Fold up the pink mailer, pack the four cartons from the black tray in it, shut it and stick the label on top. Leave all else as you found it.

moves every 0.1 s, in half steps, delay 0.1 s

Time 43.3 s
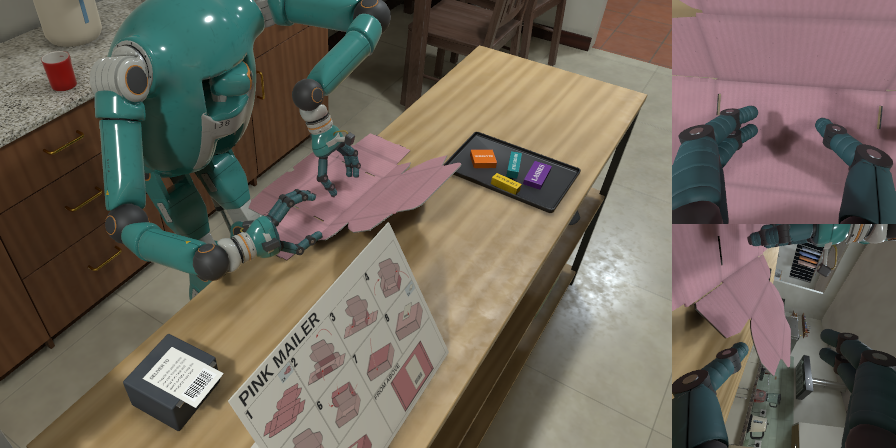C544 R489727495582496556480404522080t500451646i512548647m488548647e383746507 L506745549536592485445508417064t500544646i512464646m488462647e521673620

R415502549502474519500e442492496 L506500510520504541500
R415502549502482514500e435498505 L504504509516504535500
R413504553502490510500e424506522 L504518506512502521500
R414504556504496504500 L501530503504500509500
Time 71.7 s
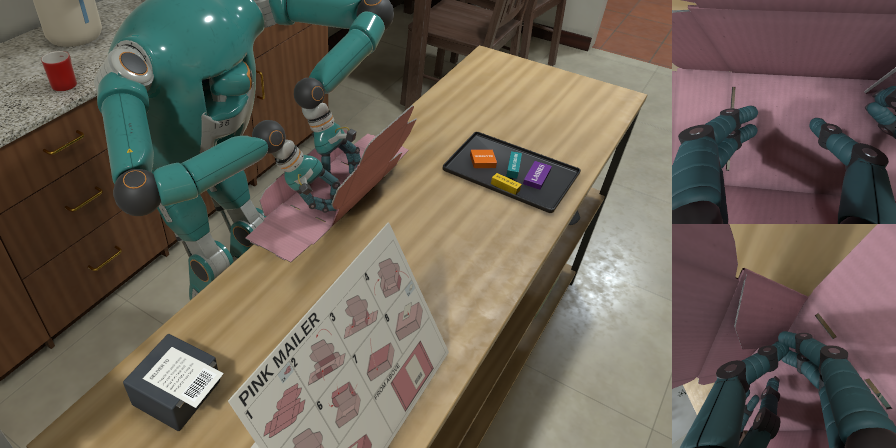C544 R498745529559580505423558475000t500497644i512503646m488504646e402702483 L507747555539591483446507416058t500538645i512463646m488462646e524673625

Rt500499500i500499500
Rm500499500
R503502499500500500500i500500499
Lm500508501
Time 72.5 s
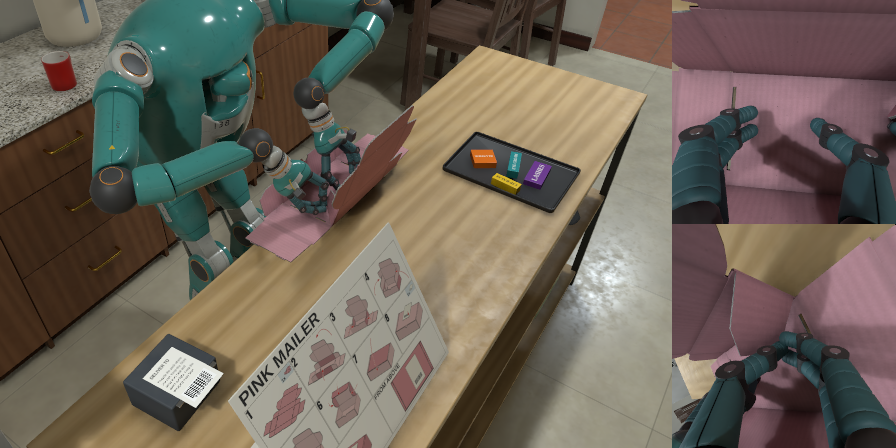C544 R492744527558580516429559461000t500496644i512503646m488504646e393698480 L507747555539591483447507416058t500538646i512463646m488463647e523673625

R463490444505458498500
R449488446504468500500
R429486454505478503500
R415490473506486505500t500499500
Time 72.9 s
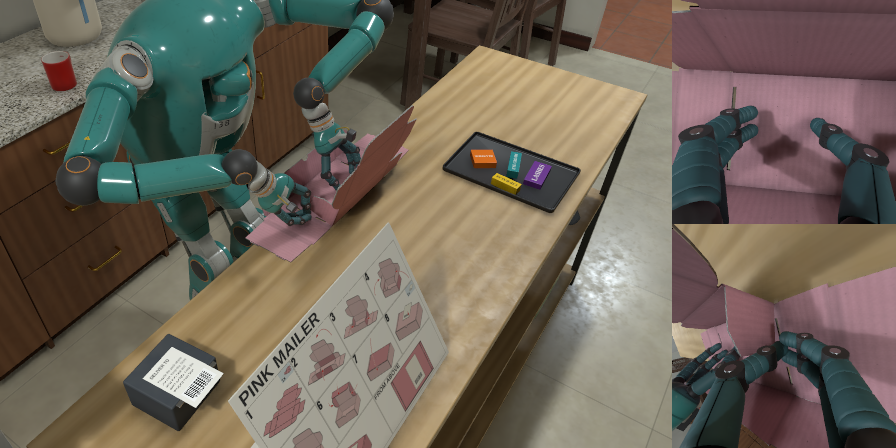C544 R482742516552579534444561445000t500496644i512503646m488504646e379691478 L507747555539591483447507416058t500538646i512463646m488463647e523673625

R413496495508492506500
R412500519509496504500
R415502536508498502500 Lm500508499
R428504542505498498500
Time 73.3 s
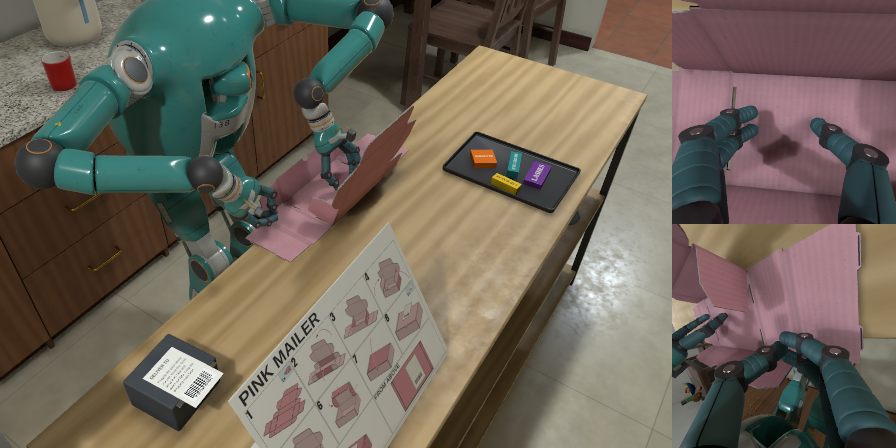C544 R462741515547578541445562444000t500495644i512503646m488504646e362682480 L507747555539591483447507416058t500538646i512463646m488463647e523673625

R447506543503494495500
R479510543496486489500
R507512539490478484500
R525510530491476482500
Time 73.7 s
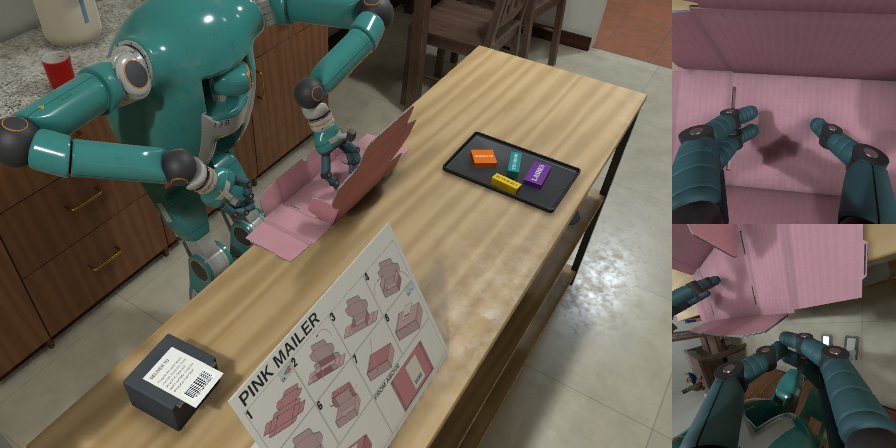C544 R451742524548576544452565442000t500495644i512503646m488504646e353674483 L507747555539591483447507416058t500538646i512463646m488464646e524673625

R535508520492478485500e529534487 Lt500504501
R546502494496488496500 Lm500507500
R557494470501496507500
R567496469504500515500
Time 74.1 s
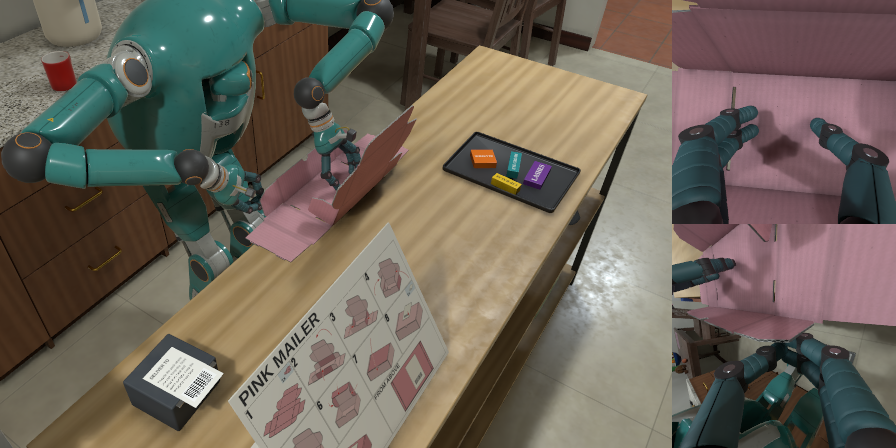C544 R458743528549574547467565432000t500495644i512503646m488504646e359682480 L507747555539591483446507416058t500538646i512463646m488464646e523673625

R572500480504500518500i500501500
R573506501503500521500 Lm500506500
R569510519501502525500i500498500
R557510533492502530500i500499500 Lt500504500
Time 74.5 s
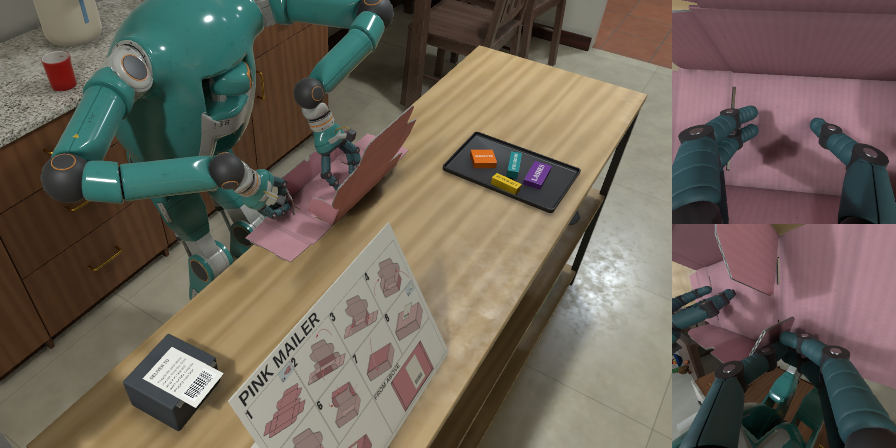C544 R472743525538578549459562433000t500496644i512504646m488504646e377691478 L507747555539591483447507416057t500538646i512463646m488463647e523673625

R542510541480500535500i500499500
R528506543473498536500i500501500
R518504540474496534500 Lt500504501
R510502538479496530500i500498500
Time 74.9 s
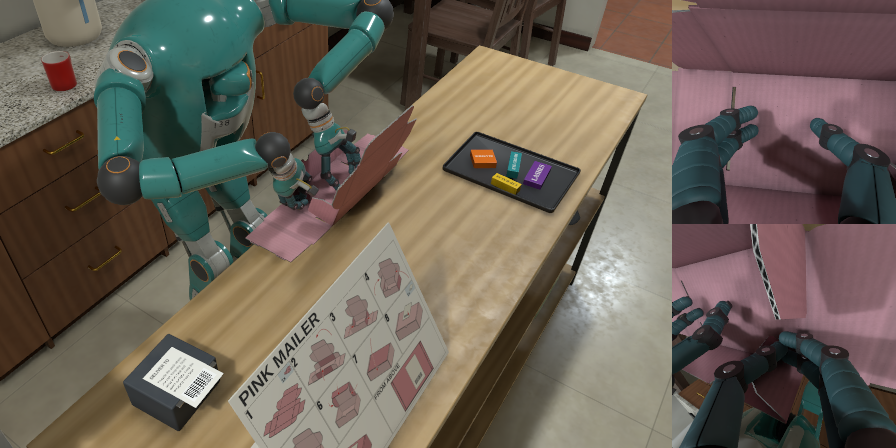C544 R481744534517591539446542427000t500495644i512503646m488504646e402693481 L507748555539591483447507416058t500538645i512463646m488463646e523673625

R504502533480496526500i500500499
R501502521487498516500i500500499
R501502507496500507500
hold
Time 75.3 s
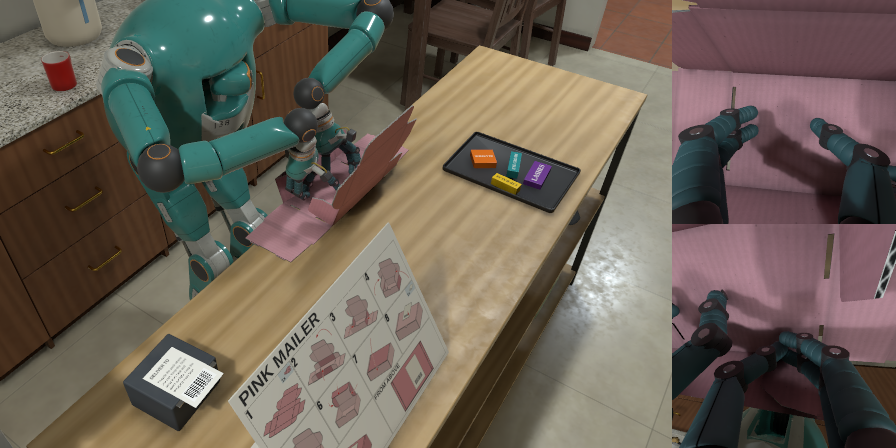C544 R482745540498597526442520421000t500495644i512503646m488504646e418690487 L507748555539591483447507416058t500538645i512463646m488463646e523673625

R502502496501500498500
R501500489506500492500
R500500478512502486500
R495502464519504476500e426506470
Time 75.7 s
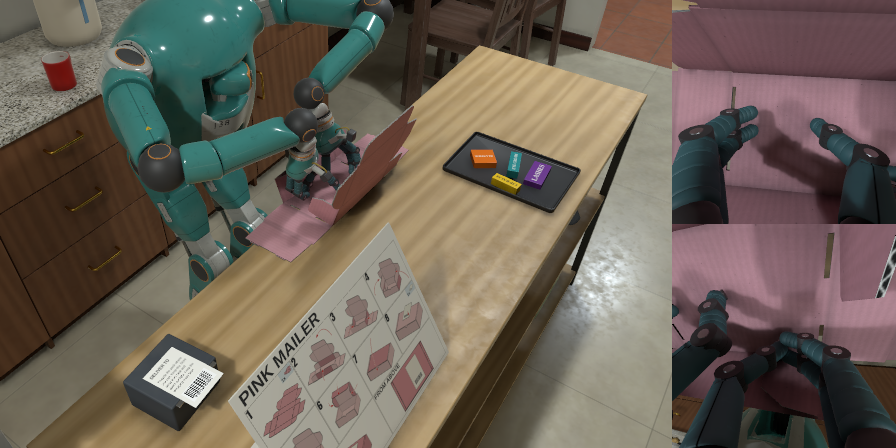C544 R482745540500596527442522421000t500495644i512504645m488504646e417690486 L507748555539591483447507416058t500538645i512463646m488463646e523673625

R491500455525504468500
R478498451526504462500
R469494451524504461500 Lt500503501m500505500
R466484456517510470500
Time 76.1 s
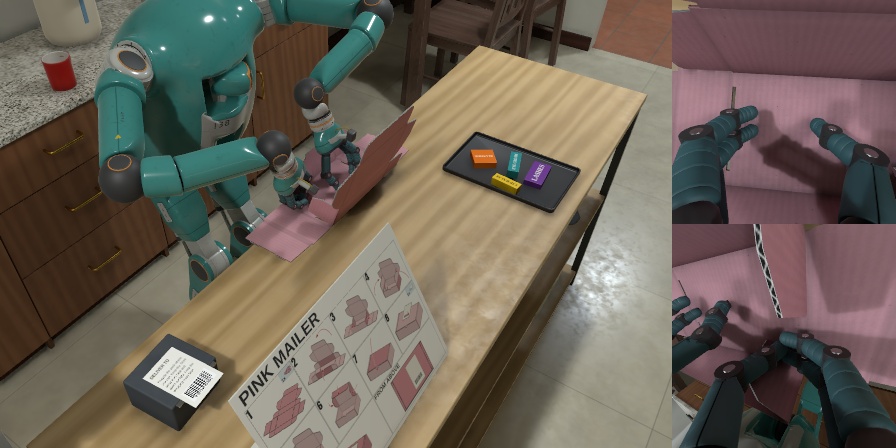C544 R480744531523588542448548429000t500495644i512504645m488504646e396692479 L507748555539591483447507416057t500538645i512463646m488463646e523673625

R470472467510520480500
R475462479504528491500
R479458485501532498500 Lm500506501
R489474490499522502500
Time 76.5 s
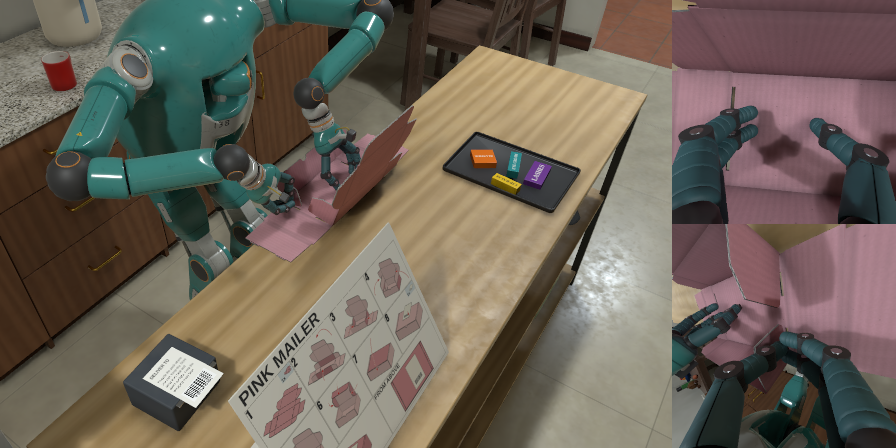C544 R473738524543579545449562441000t500495644i512504645m488504646e376688478 L507748555539591483447507416057t500538645i512463646m488463646e523673625

R498492495
hold
Rt500501500
hold
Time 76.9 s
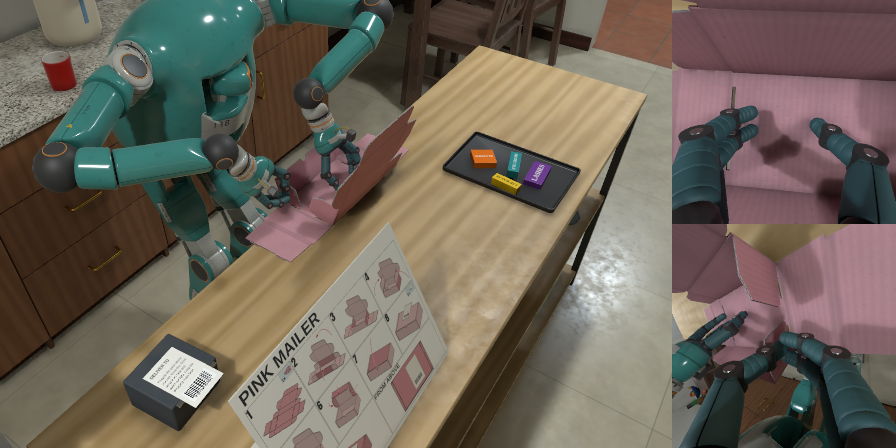C544 R472734523547579540443561446000t500495644i512504645m488504646e372684478 L507747555539591483447507416057t500538645i512463646m488463647e523673625

hold
Ri500499500
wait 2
Lm500505500e500522500
Le505554507
R502502496 L500522500e507584513
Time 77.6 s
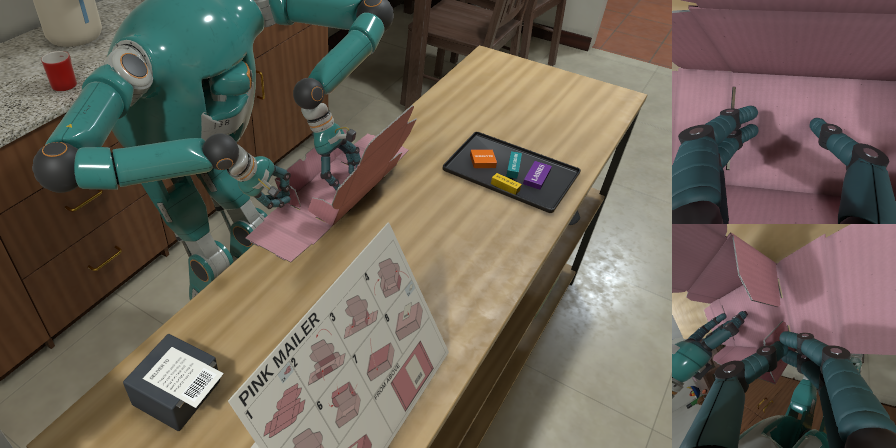C544 R472734523547579540443561446000t500496644i512504646m488504646e372684478 L507747555539591483447507416057t500538645i512463646m488463647e523674625

Lt500504501e502598514
Le494598513
Le488596510
Le483596507
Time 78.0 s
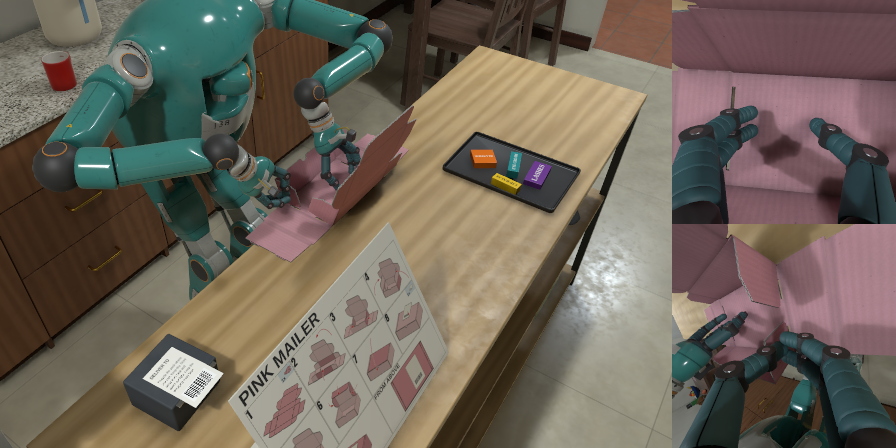C544 R472734522546579540443561446000t500496644i512504646m488504646e372684478 L507748555539591483447507416057t500537645i512463646m488463647e524691628

L500520500e475596505
Le469594505
Le463590502
Le458586499
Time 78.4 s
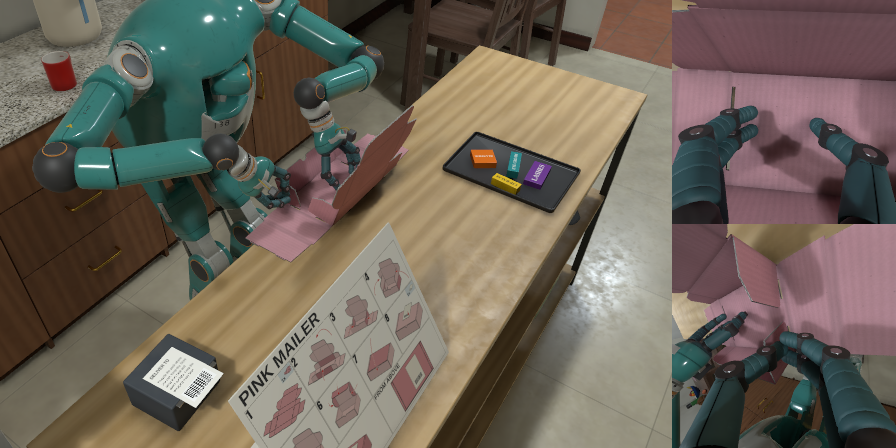C544 R472734522546579540443561446000t500496644i512504646m488504646e372684478 L507748555538591483446507416057t500538645i512463646m488463647e520710629

L503520499t500504501e454580497
Le467554499
hold
hold
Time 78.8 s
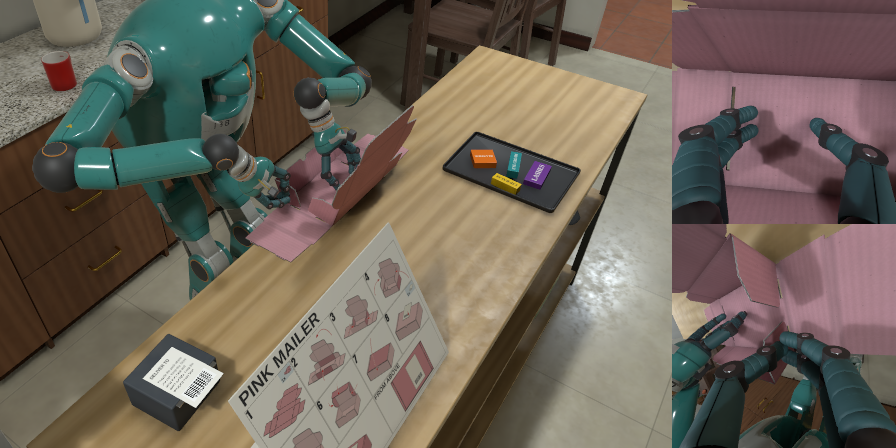C544 R472734522546579540443561446000t500496644i512504646m488504646e372684478 L507748555538591483446507416057t500538646i512463646m488463646e512724628

R523464503496500503500t500499500 L500498500t500497501i500505500m500507500e510484498
R543430508492500507500t500493501i500506501m500506500 L502476501t500496500m500506500e523460498
R545436513482500509500t500482502i500515501m500517501 L510462507495496506500t500495499i500505500m500505500e531454513
R535462520470498510500t500477501i500520501m500522501 L513466520487496518500t500494499i500505500m500505500e534466539
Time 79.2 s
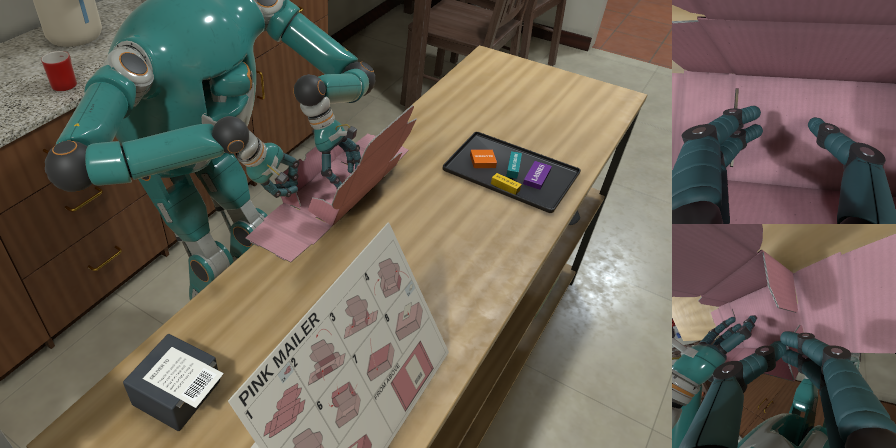C544 R476726523545581538441558444000t500494644i512505646m488505646e379682477 L507746555538591484446508416052t500536646i512466646m488468647e514720627

R529488523459496511500t500482500i500520500m500519500 L520482532479494530500t500495500i500505500m500505500e535482578
R528502525452496512500i500513500 L526492542472492538500t500495500i500505500m500505500e533486608
R528508525450496511500i500506500 L528496547471490541500t500495500i500505500m500505500e522494623
R525512526450496511500t500499500m500502500 L528498547471490541500t500495500i500505500m500505500e503514620
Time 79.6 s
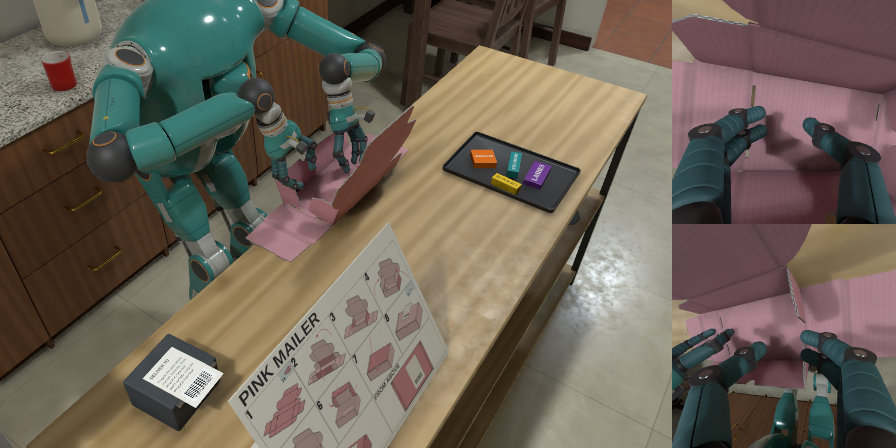C544 R484722528536593509439531427039t500471645i512527647m488527646e398678479 L512740563517594469453480414039t500529645i512473647m488474647e522715643

R525510526450496511500 L530498546471492541500t500495500i500505500m500505500
R527516527452498512500 L531502549471492539500t500495500i500505500m500505500
R530530530462498508500 L539500553472496533500t500495500i500505500m500505500
R535548533475498505500 L548502555474502525500t500495500i500505500m500505500
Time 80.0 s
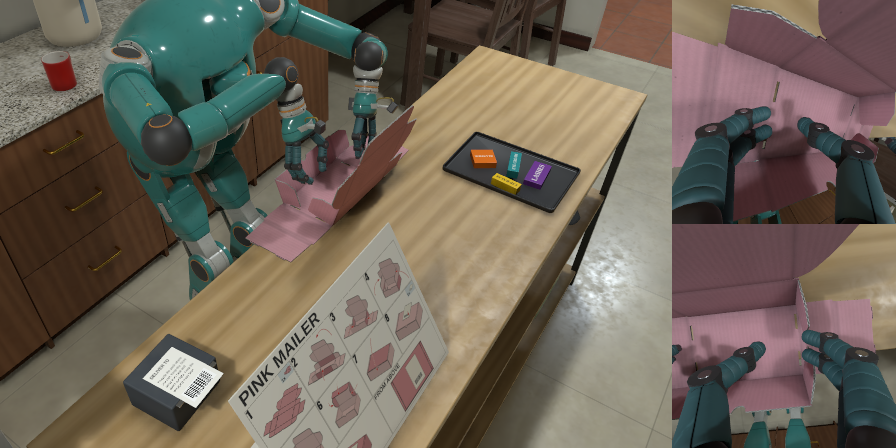C544 R488725532529593478439500421040t500471645i512528647m488528646e422675488 L517740571495587451467452418028t500524645i512478646m488479647e520719668

R537564534 L560502559477506515500t500495500i500505500m500505500
R537570534497500501500 L570502557480512508500t500495500i500505500m500505500
R522562522 L576504536484518501500t500495500i500505500m500505500
R511550510 L579506508487522498500t500495500i500505500m500505500
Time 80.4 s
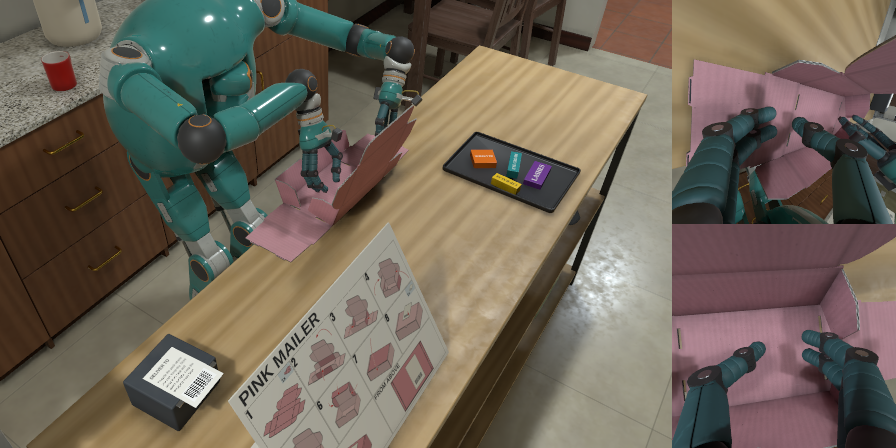C544 R497739540527591468440489421040t500471645i512527647m488528646e436681498 L531739585479574436470433432015t500517645i512484647m488486647e514721686

R504542502 L579506477491526496500t500495500i500505500m500505500
R500538500 L578506452494528495500t500495500i500505500m500505500e535490403
R498530499e500510500 L563510437496528494500t500495500i500505500m500505500
R496524498 L536514437498524495500t500495500i500505500m500505500
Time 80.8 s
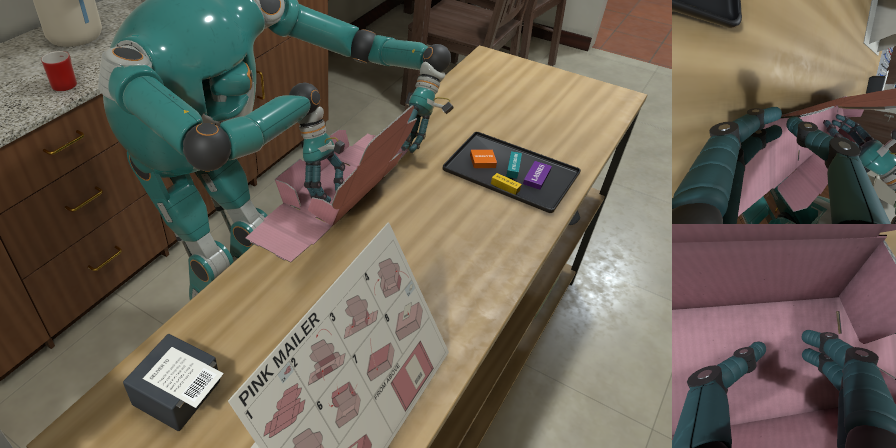C544 R498747541528591468440490421039t500472645i512528647m488528646e437687500 L548740579468570436456429444003t500511645i512490647m488491647e519719673

R496524496 L491516451500514496500t500495500i500505500
R496524496t500497502 L453516470502504496500t500495498i500504498m500504498
L439508501504488496500t500487493i500511495m500511495
Rt500496503m500499501 L438496525506476496500t500480488i500516492m500517491
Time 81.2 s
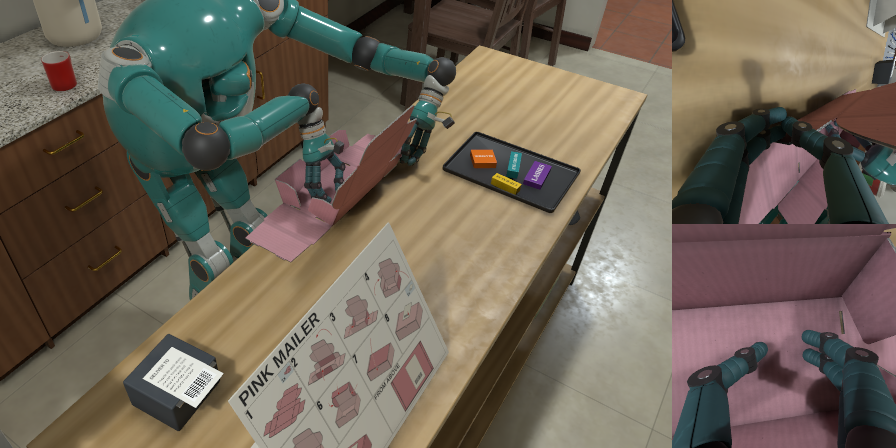C544 R498747541529590468440492421038t500473644i512528647m488529646e437686499 L543743570465571439450431448000t500505645i512495646m488496646e521719661

L431494526508468497500t500482490m500515492
Rt500495503 L426498510510464498500t500485492i500512495m500513494e480516553
Rt500494503 L427502490510462498500t500485491i500512494m500514493e485516521
Rt500493502m500498500 L431506472510462498500t500483490i500514493m500515492e492516494
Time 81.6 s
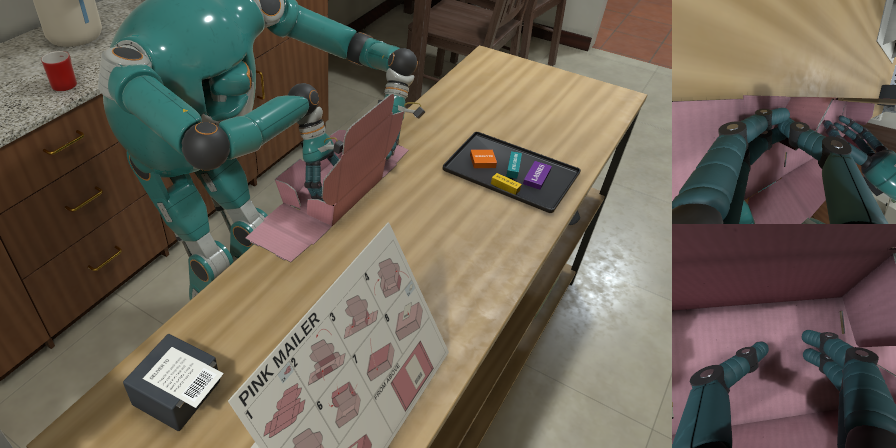C544 R498747542529590469440492420037t500474645i512528647m488529647e437686499 L528743574483577438463437432000t500502643i512498645m488498645e516723676

Rt500492502 L444510461508458502500t500485492i500512494m500513494
Rm500498500 L461510454505456503500t500488493i500509495m500511495
Rt500492502 L477506448502456501500t500487493i500510495
Rt500492502 L488504447502458501500t500486492i500511494m500512493
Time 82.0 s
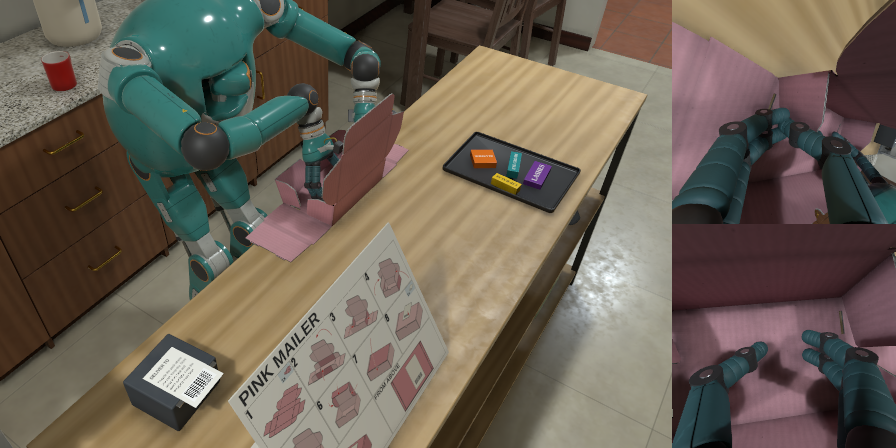C544 R498747541529590469440492420038t500473645i512528647m488528647e437686499 L518745565503580440487441421000t500502643i512498645m488498646e515727671

Rt500491502 L497504452504464502500i500512494m500513493
L504504460502472501500t500485491
L508504470502480501500t500488493i500510495m500511495
Rt500491503 L509502482502486501500t500492496i500506497m500507497
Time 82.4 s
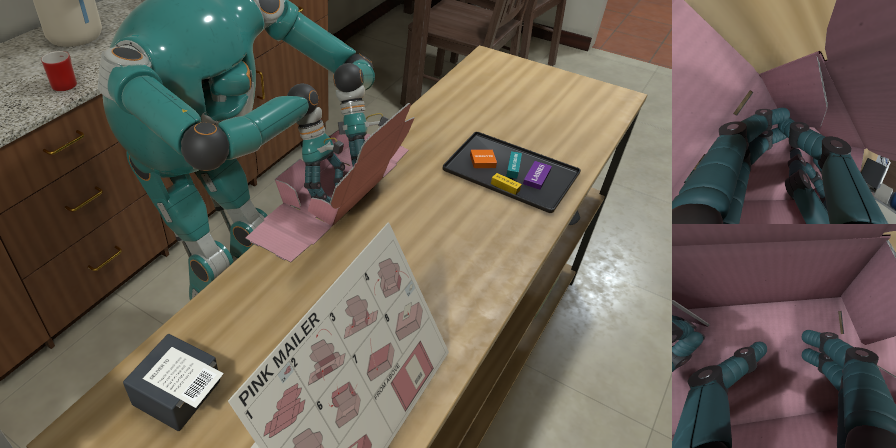C544 R498747541529590469440492420038t500472645i512528647m488528646e437686499 L517746556518580443507442419000t500502643i512498645m488498645e514730657

Lt500499499i500501499m500502499
Rt500490503 L504502497t500502501i500499501m500499500
L502502501t500501500
L501502507500506500500
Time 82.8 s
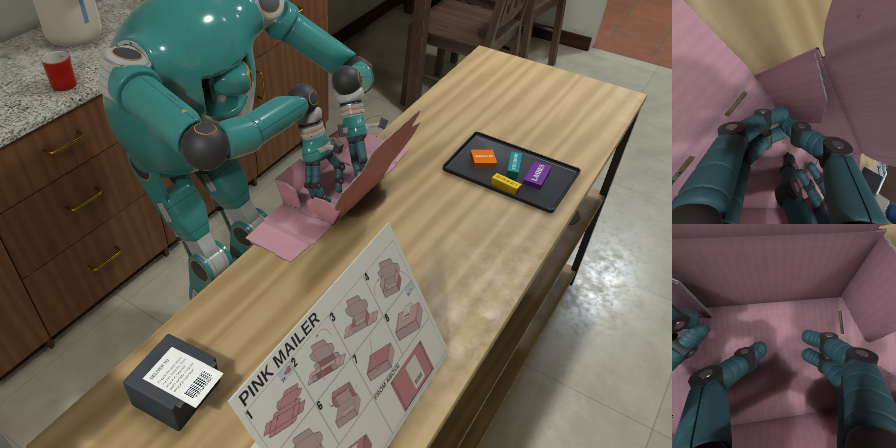C544 R498747541529590469440492420038t500472645i512528647m488528647e437686499 L518745555520581445511442419000t500504644i512497645m488497646e514730654

Rt500489503 L499500529498522499500
L500498549496538500500
L510496556496546500500
L520494555498548499500e504476573
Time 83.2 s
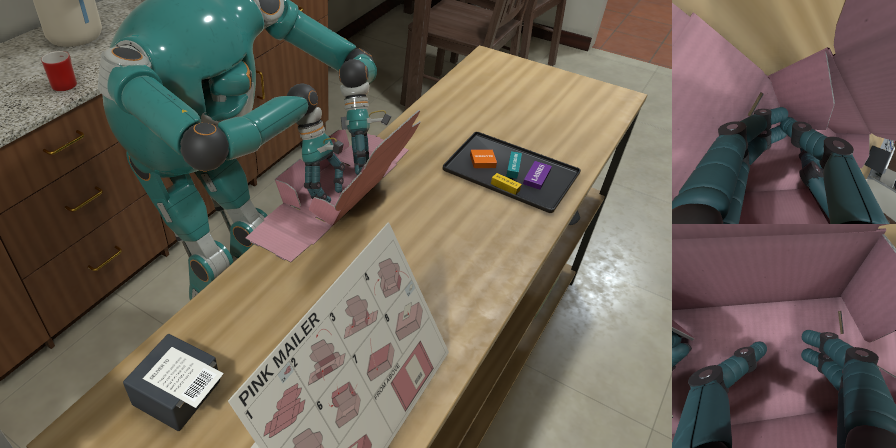C544 R498747541530590469440492420038t500472645i512528647m488527647e437686499 L517745561512580441498441419000t500505644i512496646m488497646e514729663

Rt500488503 L531492554497546501500e503474562
L539490555496540503500m500501500
L532490570498530504500
Rt500488502m500501500 L519488579502520505500
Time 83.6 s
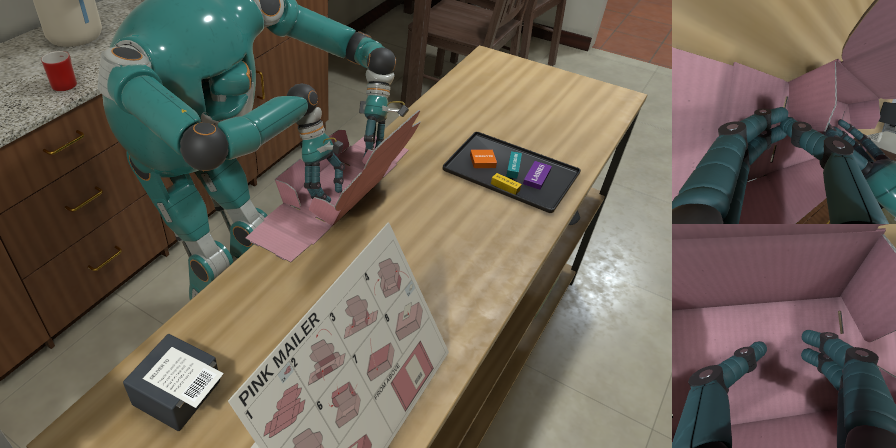C544 R498747541530590469440492420038t500472645i512528647m488527647e437686499 L523743575488578439470439427000t500505644i512496646m488497646e515723678

L509494554502510505500
hold
hold
hold
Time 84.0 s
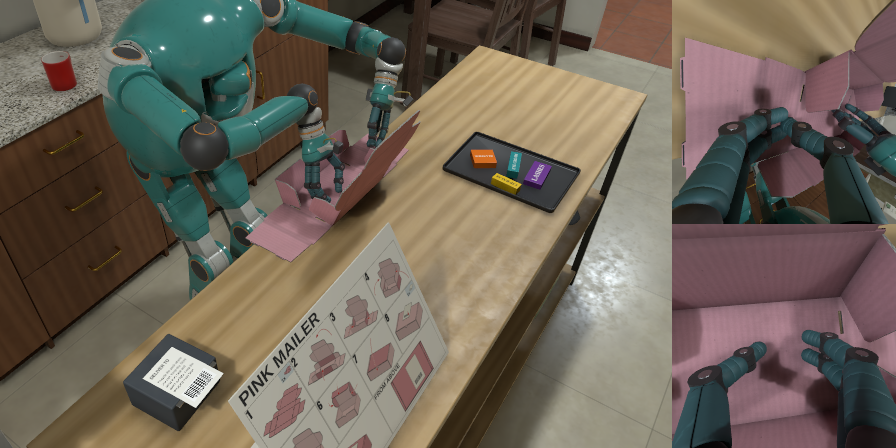C544 R498747541530590469440492420039t500472645i512528647m488527646e436686499 L524741585482578440467438429000t500505644i512496646m488497646e514720687

Rm500501501
hold
Rm500502501 L503502499
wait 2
L489500535501502503500
L470500570501504507500
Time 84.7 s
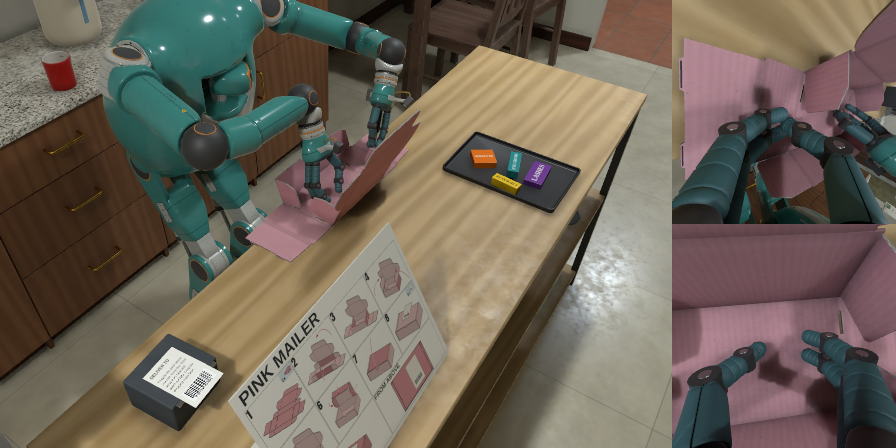C544 R498747541529590469440492421039t500472645i512528647m488527647e437686499 L524741585482578440467438429000t500505644i512496646m488497646e514720687

Rm500503501 L448500577501502507500
L436502566499500506500
Rt500489503 L434506547497504505500e454502560
L441510529496510500500e462512539
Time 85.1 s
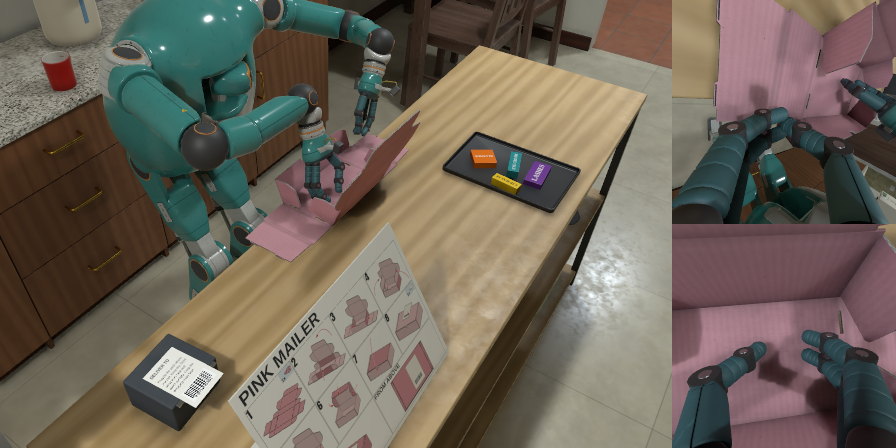C544 R498747541529590469440492421039t500472645i512528647m488527647e437686499 L514741600478577440469437429000t500505644i512496646m488497646e506717703

L455512500491516491500
Rm500503501 L470512476487520485500
L483510462487522485500
L498506459490520488500
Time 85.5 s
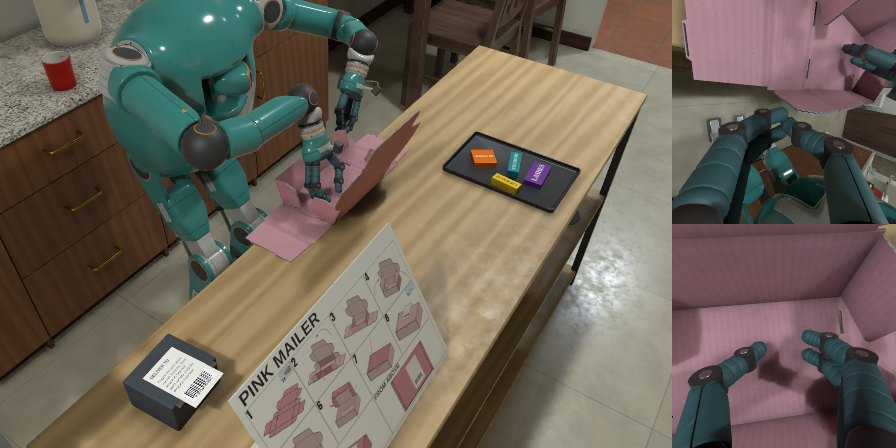C544 R498747541529590469440492421038t500472645i512528647m488528647e437686499 L503743601476575438457435438000t500505644i512496646m488497646e501720707

Rm500504501 L525498459498512495500
L548492457507504504500
L553494448513500511500
L543500436516500513500
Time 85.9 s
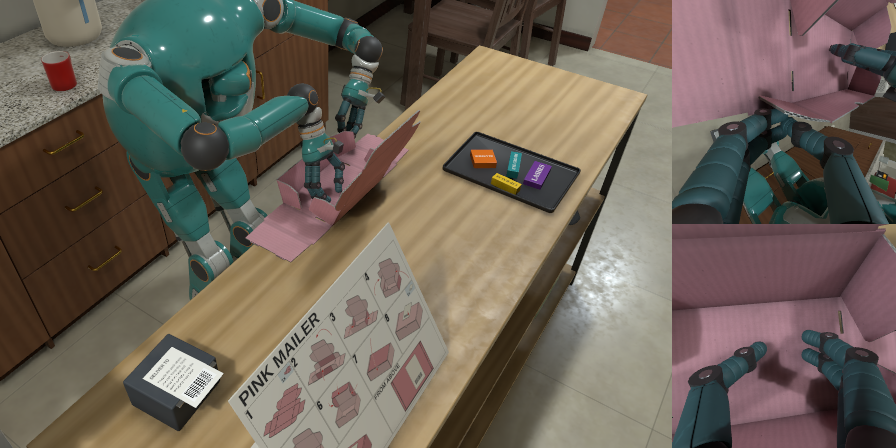C544 R498747541529590469440492421038t500472645i512528647m488528647e437686499 L507743593473575439449435443000t500505644i512496646m488497646e507722697

Rm500504500 L524506429519500512500
L504510428522500509500
L485512437533500501500i500501499
Rt500488502 L475510447542500492500
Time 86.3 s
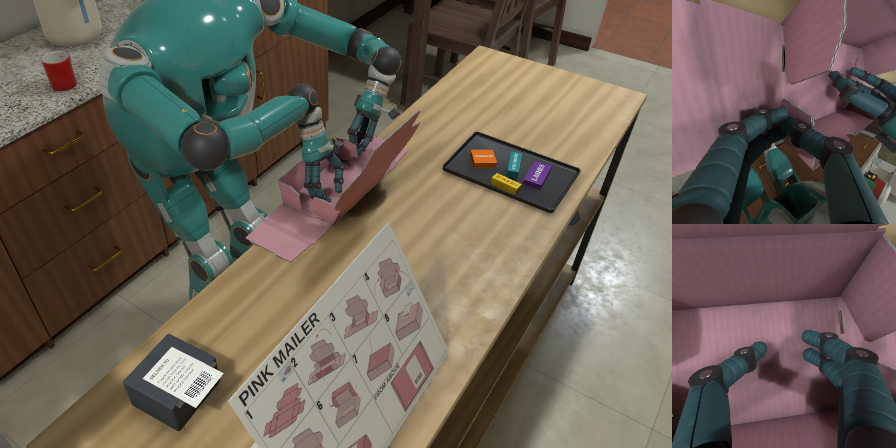C544 R498747541529590469440492421039t500472645i512528647m488530647e437686499 L512744578466580450454440434000t500505644i512496646m488497646e517721676

Rm500499500 L470506461544502488500
Rm500498500 L468504471541502489500
L467502477536504491500t500497499i500502499m500503499
Rm500497501 L470502483529504492500t500496499m500504498
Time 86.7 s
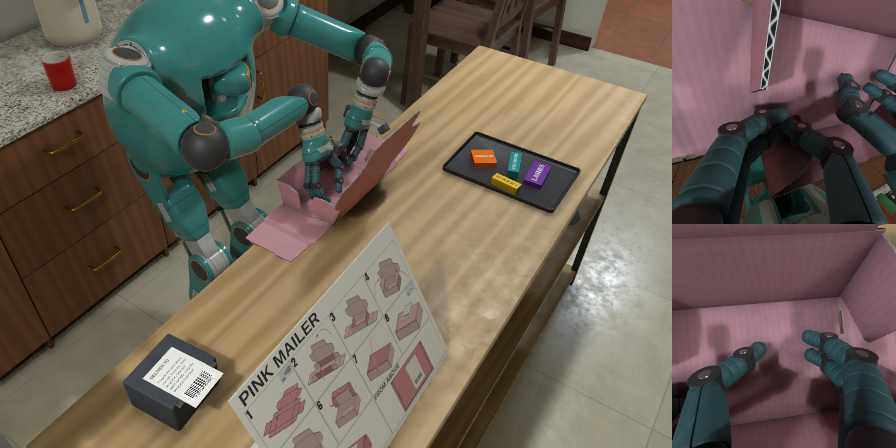C544 R498747541529590469440492421040t500471645i512528647m488530647e437686499 L505745570472594479450467420000t500505644i512496646m488496646e523714653

Rt500489503m500497500 L484502492518502496500i500503499
Rt500490503m500497500 L495502497t500495498m500505498
Rm500497500 L500502500i500504499m500505498
L504502500497500501500t500494497i500505498m500506497e504494511
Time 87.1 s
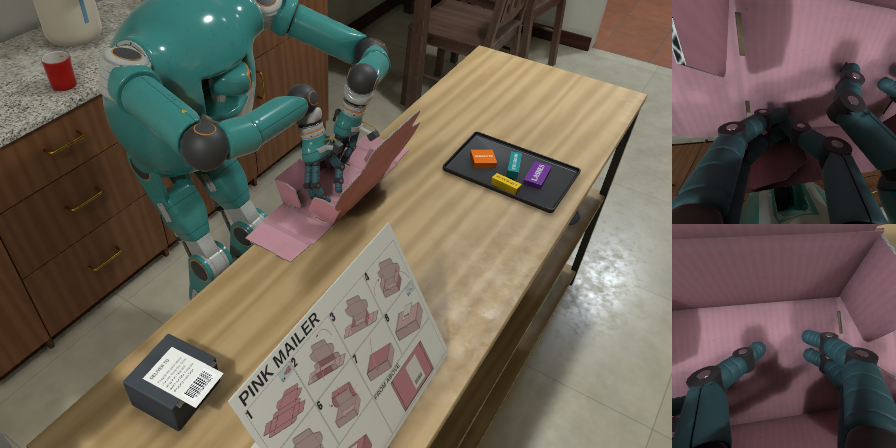C544 R498747541529590469440492421040t500471645i512528647m488530647e437686499 L501745568475597493448481417000t500504644i512496646m488497646e523711643

Rm500496500 L513502504487498503500t500497499i500503499m500504499e508490533
L524500510477498506500t500499500i500500499m500501500e506502559
L535500520466496510500t500501500i500500499
Rt500491503 L542500528458496513500i500500499m500500499
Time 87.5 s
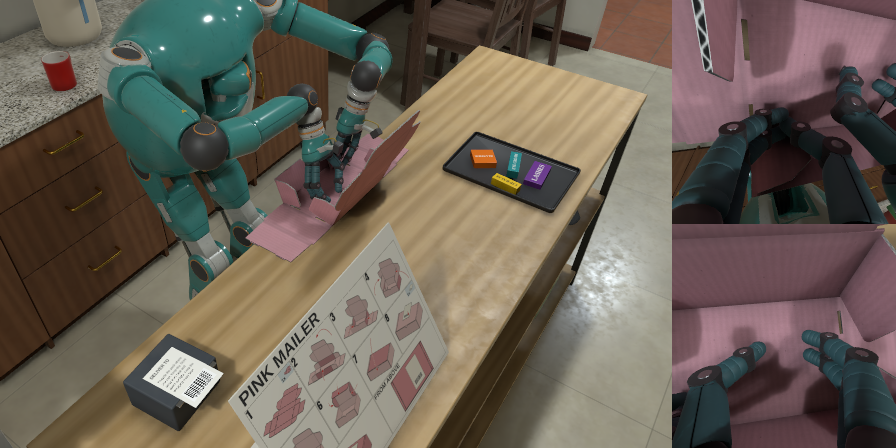C544 R498747541529590469440492421040t500471645i512528647m488529647e437686499 L503745569474596487449475418000t500504644i512497646m488497646e524710650

L542496541454498511500t500499499i500501500m500502499
Rt500491502m500496499 L537494552454498506500m500501499
Rm500496499 L530498562455502496500
Rm500496499 L522500569455508482500
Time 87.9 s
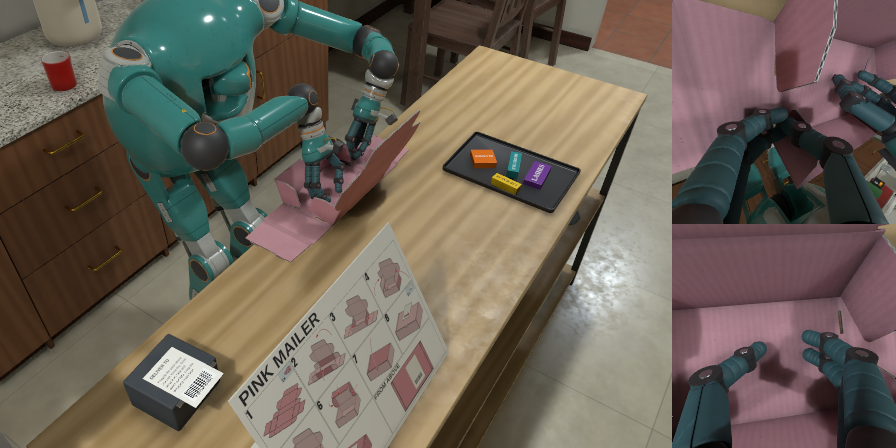C544 R498747541529590469440492420039t500472645i512528647m488529647e437686499 L511744577468582453454443432000t500504644i512496646m488497646e520716675

L516504571456510471500
L516508571456512467500
L515510572456512467500
L514510572456512467500e397536585
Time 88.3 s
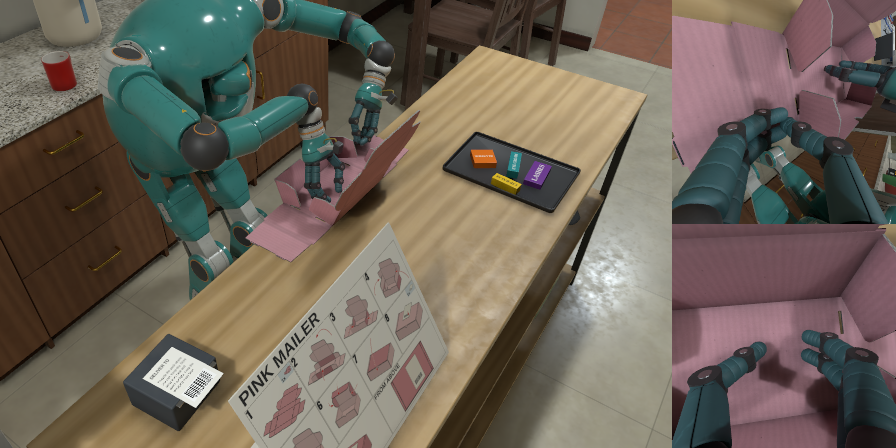C544 R498747541529590469440492420038t500472645i512528647m488527646e437686499 L515744592477567430437435458000t500504644i512496646m488497646e506718703

Rm500498500 L514510570456512467500e389554561
L516512571456512467500
Rm500499500 L516514571459512466500
Rt500491503 L514518565461510470500
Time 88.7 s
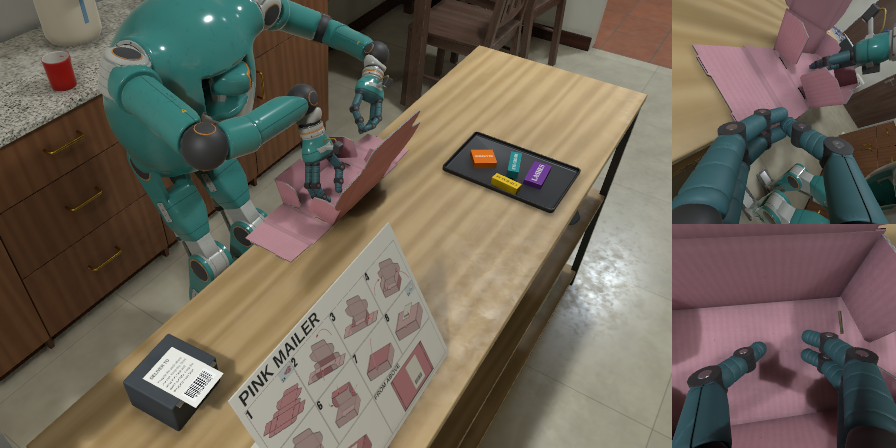C544 R498747541529590469440492420038t500472645i512528647m488527646e437686499 L518744608484545412419443486000t500504644i512496646m488497646e482728718

L512528548470508476500e431564477
Rm500500501 L509544531479506483500
L505556512489504490500
L502560501
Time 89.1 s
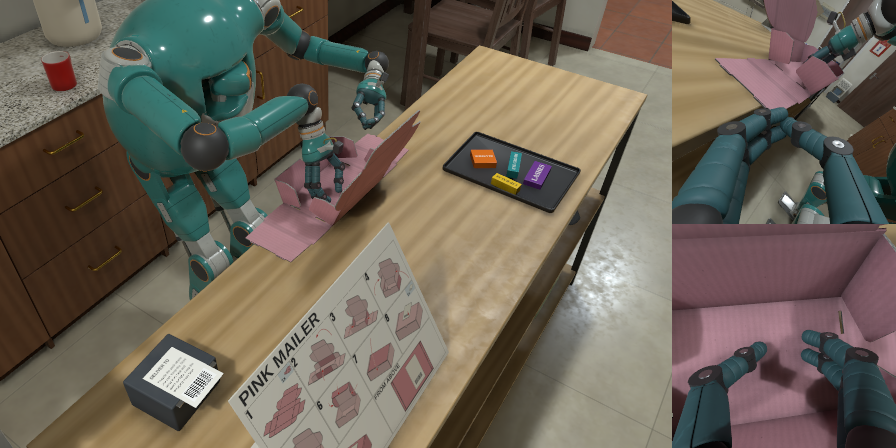C544 R498747541530590469440492420038t500472645i512528647m488527646e437686499 L520750619485525404409458503000t500504644i512496646m488497646e466741715

L501540498
Rm500501500
hold
hold
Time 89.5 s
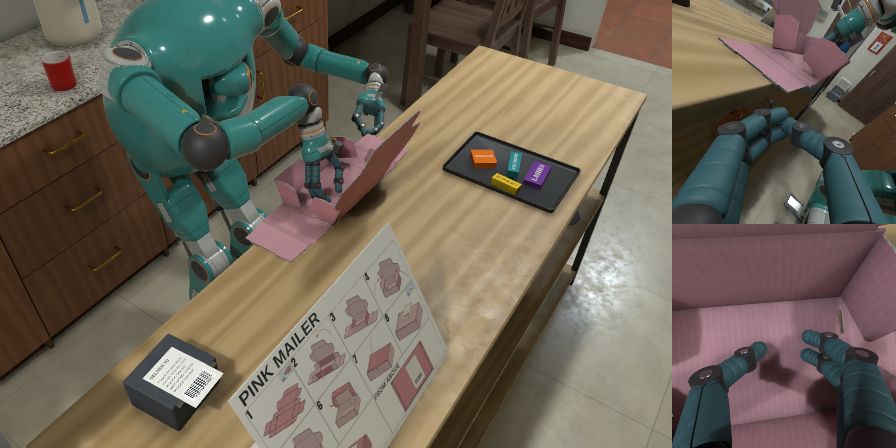C544 R498747541529590469440492421038t500472645i512528647m488527647e437686499 L520758619485524404409459505000t500504644i512496646m488497646e464744712

R497524496m500502500 L499504479
R497522496 L495506460
Rt500490502 L494506454
L495502457501500503500
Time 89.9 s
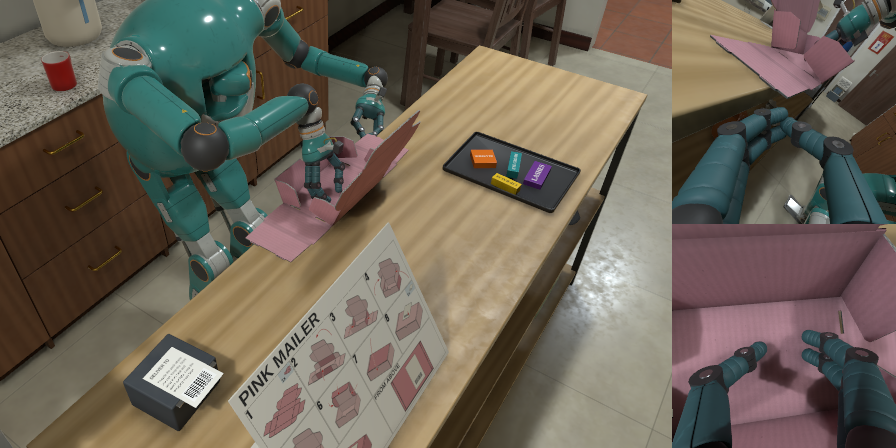C544 R498747541529590469440492421038t500472645i512528647m488528646e437686499 L519759614484524404409459505000t500504644i512496646m488497646e465745710

R497520496 L497486470504502509500
L501470480507504517500
L504462488510504525500
Rm500499500 L506460487511504532500t500499500i500501500
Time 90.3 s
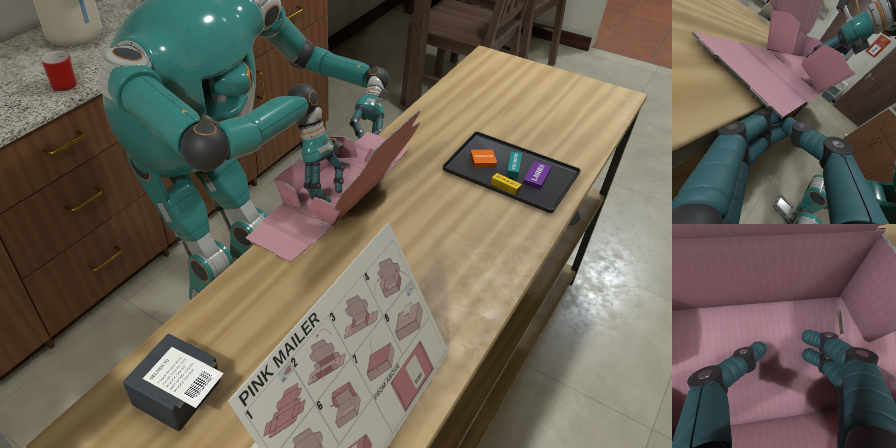C544 R498747541529590469440492421039t500472645i512528647m488528646e437686499 L518756609481526405412453504000t500504644i512496646m488497646e470744709

L509464482513504538500
L508472479513504542500t500499500
L508476479513500545500t500504500i500497500m500497500
L509476478515498546500t500511501i500490500m500489501
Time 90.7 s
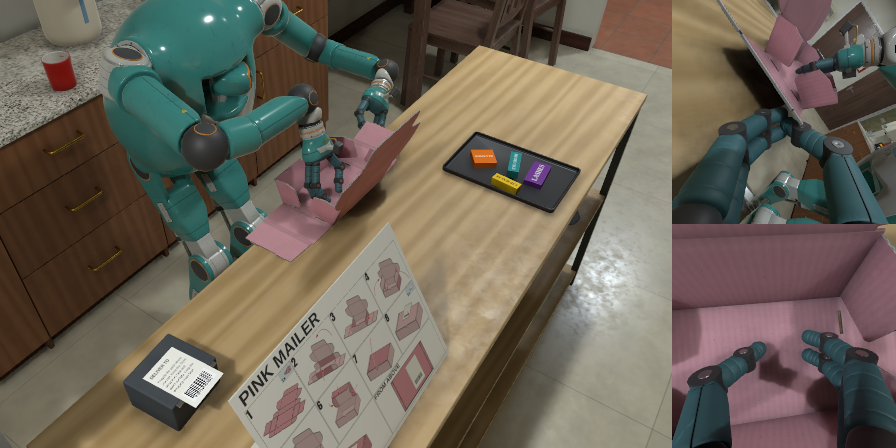C544 R498747541529590469440492421039t500471645i512528647m488528646e437686499 L519747605471528409431427500000t500505644i512496646m488496646e480739709

L513472469516496544500t500516501i500487500m500486501
Rt500492502 L520468461518494545500t500514501i500488501m500487501
L522466460520492546500t500510500m500492500
L521466459522492542500t500506500i500496500
